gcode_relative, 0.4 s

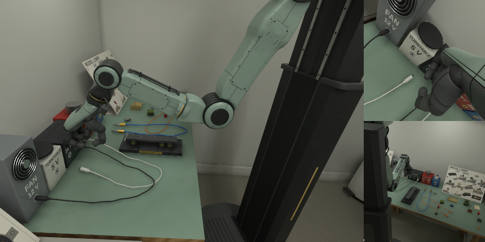R 632 -86 850, -19 -7 -98, 97 -16 -18, 11, tips 22 35 129, 23 78 131, 8 52 89, -14 48 79. Base. Camera 524 531 1263, -28 -85 -46, -96 27 9

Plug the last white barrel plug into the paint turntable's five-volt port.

G91 G1 X15.9 Y2.8 Z-6.2 A-5.7 B-3.9 C31.2 S11.2
